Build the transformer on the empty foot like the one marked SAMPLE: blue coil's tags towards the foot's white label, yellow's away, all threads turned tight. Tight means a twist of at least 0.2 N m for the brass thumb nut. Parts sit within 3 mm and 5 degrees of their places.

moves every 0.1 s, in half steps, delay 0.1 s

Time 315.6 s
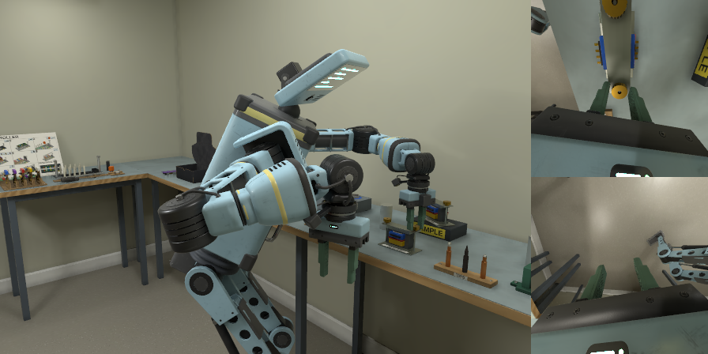C511 R537592452500600500416500555050e463559445 L622611586500600500581500558033e592545656

L500502500500384500500
L500500500500384500500
L500500500500386500500e500496500
L500500500500386500500
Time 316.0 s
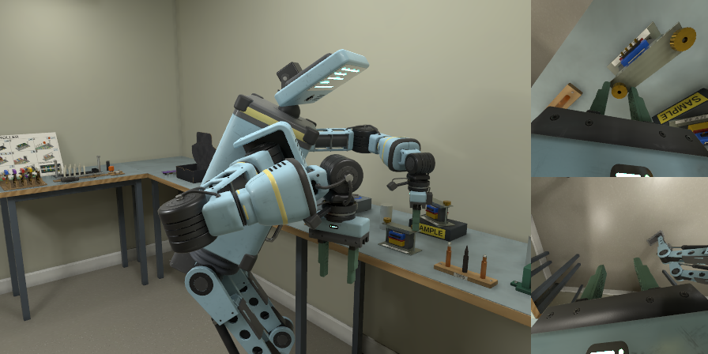C511 R537592452500600500416500555050e463559445 L622611586500600500519500598033e593545656

L500500500500384500500
L500500500500384500500e500496500
L500500500500384500500
L500500500500384500500
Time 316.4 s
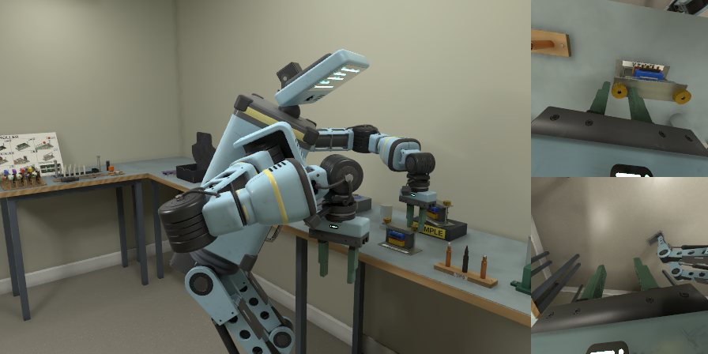C511 R537592452500600500416500555050e463559445 L622611586500600500438500578033e593544656

L498500501500384500500e500496500
L500500500500394500500
L500500500500434500500
L500502500502476499500
